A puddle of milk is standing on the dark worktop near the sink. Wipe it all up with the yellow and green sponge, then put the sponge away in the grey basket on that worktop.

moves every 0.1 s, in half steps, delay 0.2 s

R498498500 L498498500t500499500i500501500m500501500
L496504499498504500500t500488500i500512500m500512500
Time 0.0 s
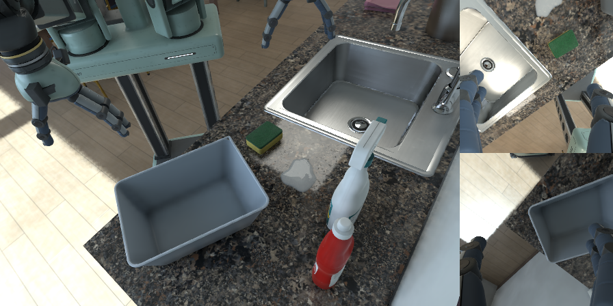C548 R419586345500600500599500510126t500425646i512574647m488574647e410533367 L527586408500600500401500490126t500575645i512426647m488426647e511535425

L491516496496508501500i500512500m500512500
L482538492492520502500t500489500i500511500m500511500
L470564487489534505500t500493499i500511499m500511499
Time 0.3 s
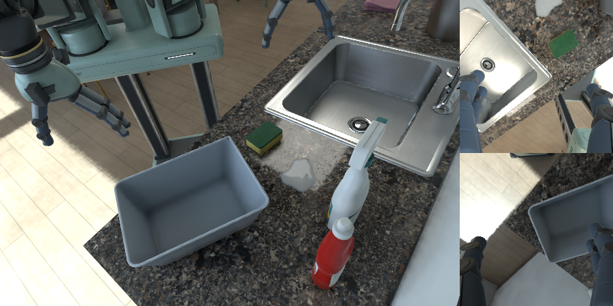C548 R419586345500600500599500510126t500425646i512574647m488574647e410533367 L527587408500600500400500491119t500569646i512433647m488433647e511536425

L461590483483546506500t500494500i500511500m500511500
L454608481479556507500t500494500i500509500m500509500
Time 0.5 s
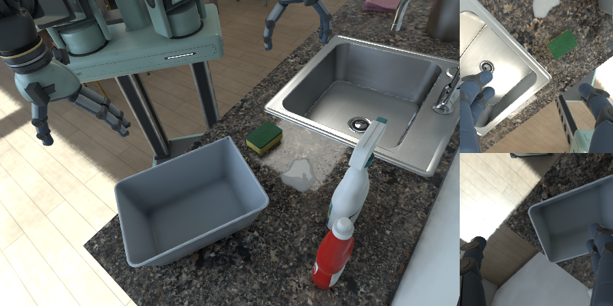C548 R419586345500600500599500510126t500425646i512574647m488574647e410533367 L525590407499600497400499496106t500562646i512439647m488439647e509540426

L449618478477560508500t500494500i500505500m500505500
L447622476477564508500t500496500i500501500m500501500
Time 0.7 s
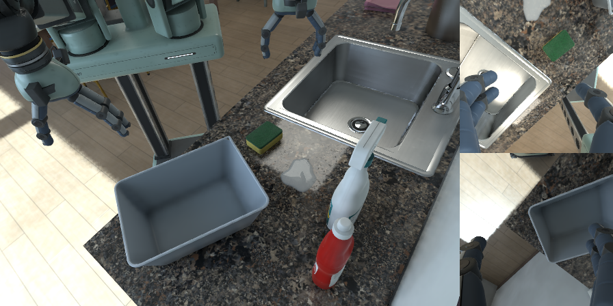C548 R419586345500600500599500510126t500425646i512574647m488574647e410533367 L522598406497600493401497510095t500559646i512446647m488446647e507547427

L447622476478564510500t500494501i500508500m500508500
L449622476478564510500t500498500i500501500m500501500
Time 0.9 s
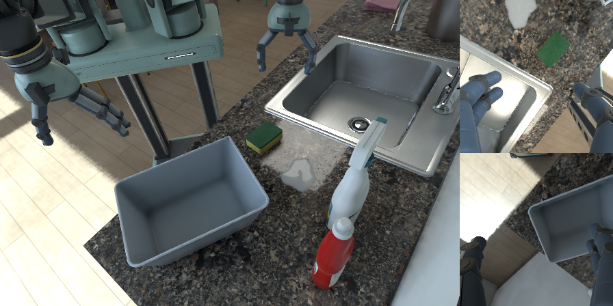C548 R419586345500600500599500510126t500425646i512574647m488574647e410533367 L518608404493599488404496527089t500555646i512449647m488449647e505556429

L451618477477560508500t500498500i500503500m500503500
L451612479477558508500t500499499i500497500m500497500
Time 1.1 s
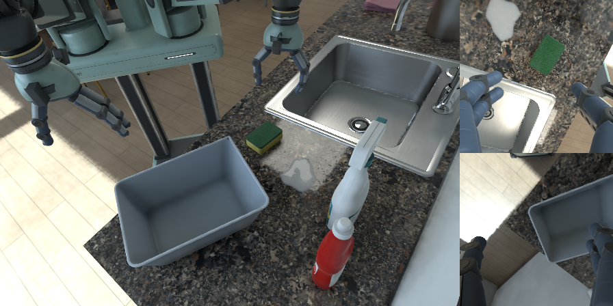C548 R419586345500600500599500510126t500425646i512574647m488574647e410533367 L513618402487598484411496545084t500553646i512452647m488452647e504565430

L458592482481548507500i500498500m500498500
L470568487487536505500
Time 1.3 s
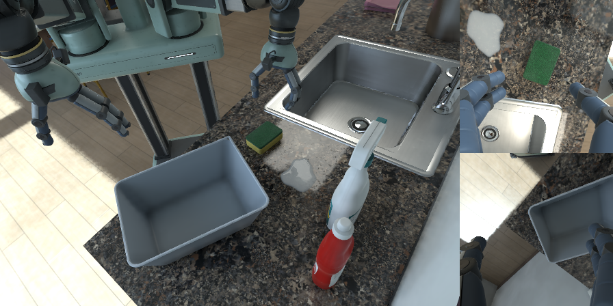C548 R419586345500600500599500510126t500425646i512574647m488574647e410533367 L509628400482596481420497560083t500552646i512452647m488452647e503573430

L481542490490522502500
hold
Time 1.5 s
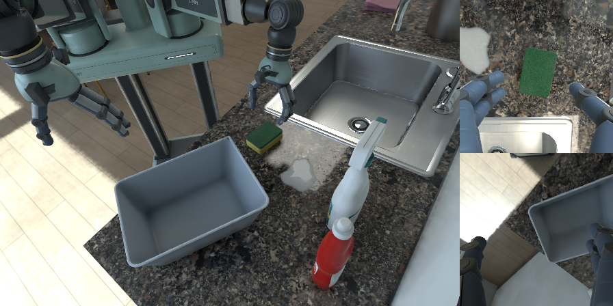C548 R419586345500600500599500510126t500425646i512574647m488574647e410533367 L506635398477595478429499570083t500551645i512451647m488451647e503579430

L496506499498504500500
L498500500
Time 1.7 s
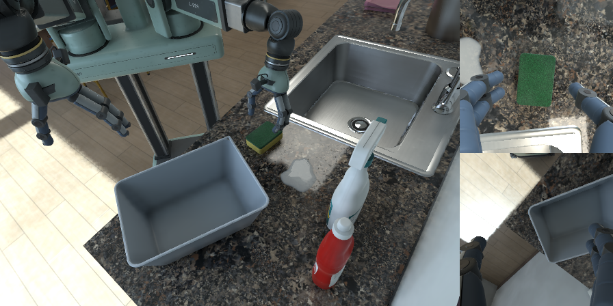C548 R419586345500600500599500510126t500425646i512574647m488574647e410533367 L505639397475594478433500574083t500551645i512451647m488451647e503581430

hold
hold
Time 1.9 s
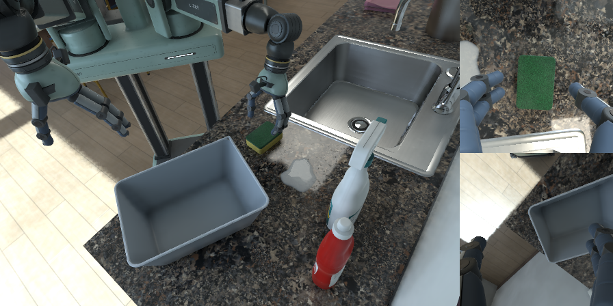C548 R419586345500600500599500510126t500425646i512574647m488574647e410533367 L504639397475594477434500575083t500551645i512450647m488450647e503582430

hold
hold
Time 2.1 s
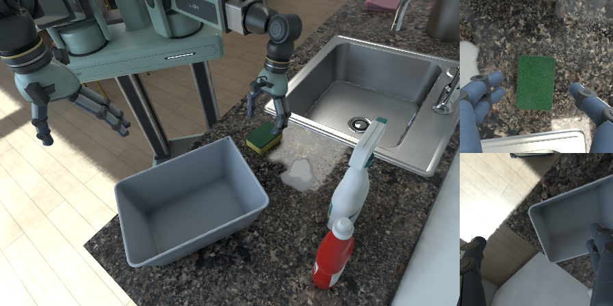C548 R419586345500600500599500510126t500425646i512574647m488574647e410533367 L504639397475594477434500575083t500551645i512450647m488450647e503582430

hold
L498496500
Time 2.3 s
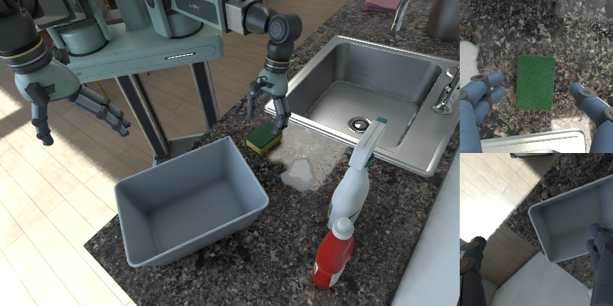C548 R419586345500600500599500510126t500425646i512574647m488574647e410533367 L504639397474594477434500575083t500551645i512450647m488450647e503582430

hold
hold
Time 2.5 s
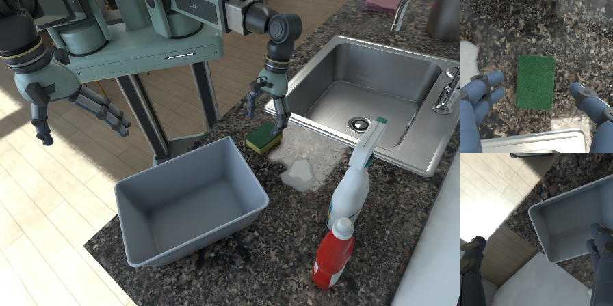C548 R419586345500600500599500510126t500425646i512574647m488574647e410533367 L504639397475594477434500575083t500551645i512450647m488450647e503582430

hold
L500512498t500499500
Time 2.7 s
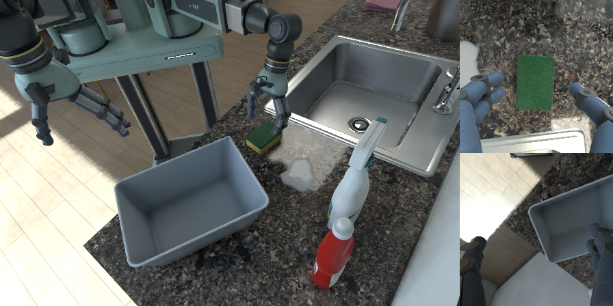C548 R419586345500600500599500510126t500425646i512574647m488574647e410533367 L504639397475594477434500575083t500551645i512450647m488450647e503582430

L500528498t500492500i500505500m500505500
L500550498t500497500i500503500m500503500
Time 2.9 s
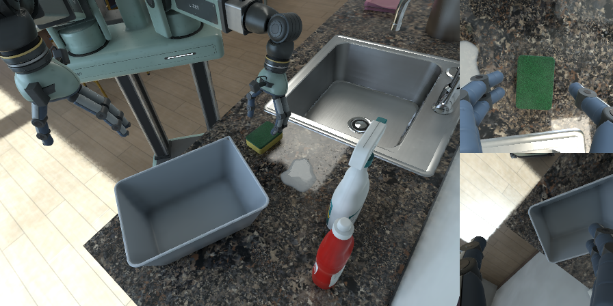C548 R419586345500600500599500510126t500425646i512574647m488574647e410533367 L504639397475594477434500575083t500551645i512450647m488450647e503582430

L500562500500502500500t500490500i500507500m500507500
L500562500t500503500i500501500m500501500
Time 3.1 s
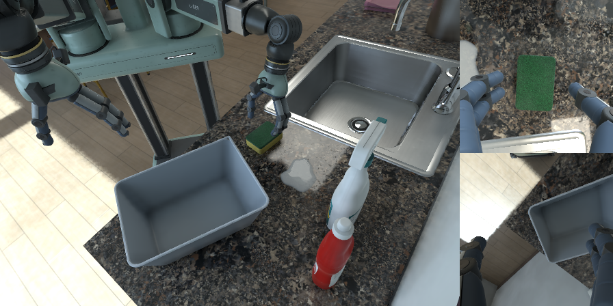C548 R419586345500600500599500510126t500425646i512574647m488574647e410533367 L504642397475594477434500575078t500547645i512452647m488452647e503585429

L500552500t500502500i500499500m500499500
L498534500
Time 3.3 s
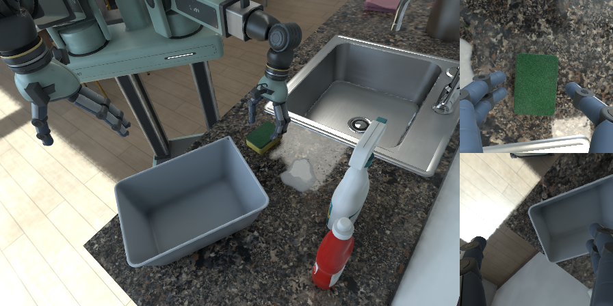C548 R419586345500600500599500510126t500425646i512574647m488574647e410533367 L504647397474594478434500575072t500544645i512455647m488455647e503589429

hold
Lt500501500
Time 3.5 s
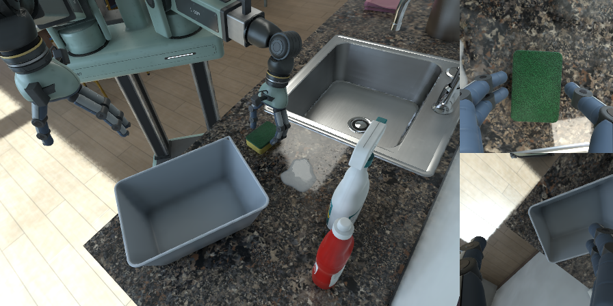C548 R419586345500600500599500510126t500425646i512574647m488574647e410533367 L504652397474594478434500575076t500547645i512454647m488454647e503592429

hold
hold
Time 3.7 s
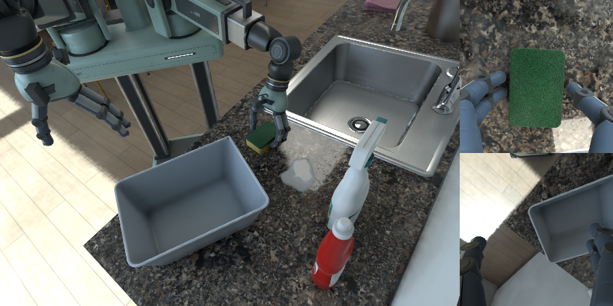C548 R419586345500600500599500510126t500425646i512574647m488574647e410533367 L504653397474594478434500575077t500548645i512454647m488454647e503592429

Lt500494500i500506500m500506500
Lt500488500i500512500m500512500
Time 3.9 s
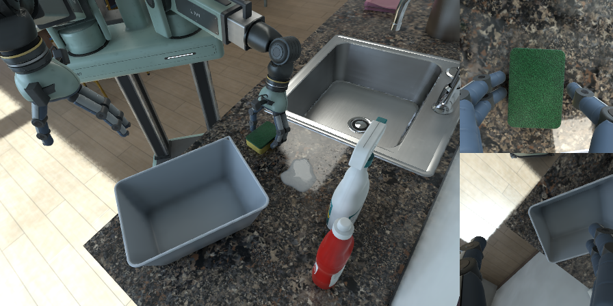C548 R419586345500600500599500510126t500425646i512574647m488574647e410533367 L504653397474594478434500575077t500548645i512453647m488453647e503592429

Li500512500m500512500
Lt500489500i500511500m500511500
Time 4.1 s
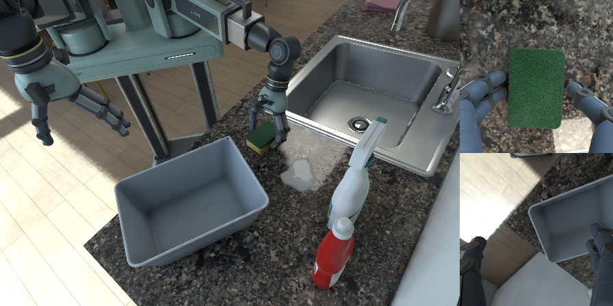C548 R419586345500600500599500510126t500425646i512574647m488574647e410533367 L504653397474594478434500575073t500545645i512456647m488456647e503593429

Lt500497500i500502500m500503500
Lt500493499i500505499m500505499
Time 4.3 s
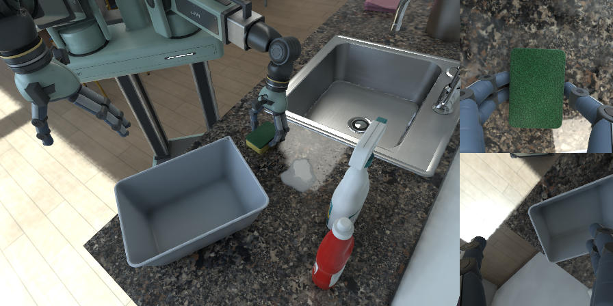C548 R419586345500600500599500510126t500425646i512574647m488574647e410533367 L504653397474594478434500575059t500539646i512463647m488463647e503592429

L500496498t500490498i500507499m500508499
L502490491500496500500
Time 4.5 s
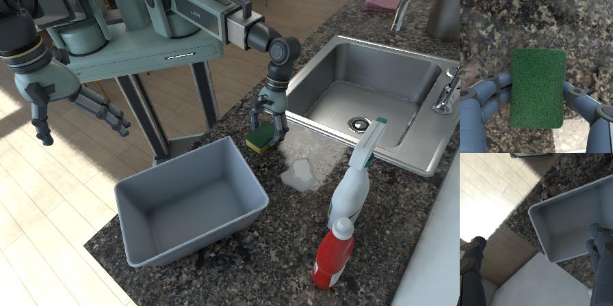C548 R419586345500600500599500510126t500425646i512574647m488574647e410533367 L504653397474594478434500575056t500538646i512464647m488464647e503592429

L508480482500490500500t500491498i500507499m500508499
L515464463500478500500t500491499i500508499m500507499
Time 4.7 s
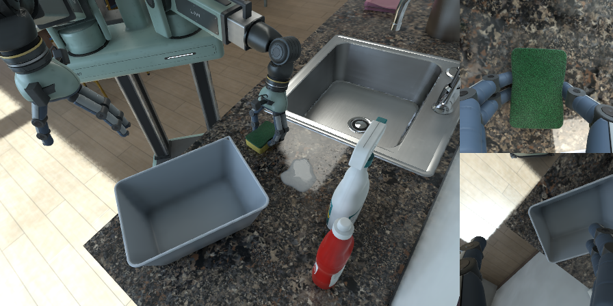C548 R419586345500600500599500510126t500425646i512574647m488574647e410533367 L504653397474594478434500575051t500534645i512466646m488466647e503592429

L526452440500466500500m500507499
L536462415500452500500t500492499i500507499m500507499
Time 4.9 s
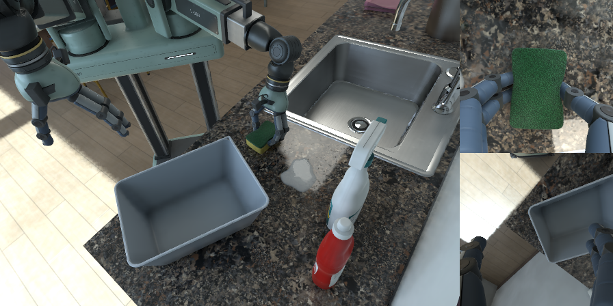C548 R419586345500600500599500510126t500425646i512574647m488574647e410533367 L505651395475594477432500573048t500533645i512468646m488468647e504591427

L544480396500442500500t500492499i500507499m500507499
L544498390500440500500t500493499
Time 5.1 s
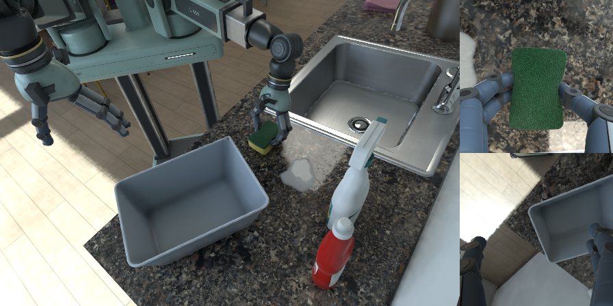C548 R419586345500600500599500510126t500425646i512574647m488574647e410533367 L507648390477594475425500566045t500531645i512469646m488469646e505588423

L544508396498442500500t500495499i500505499m500505499
L533510417498454499500t500497500i500503500m500504500
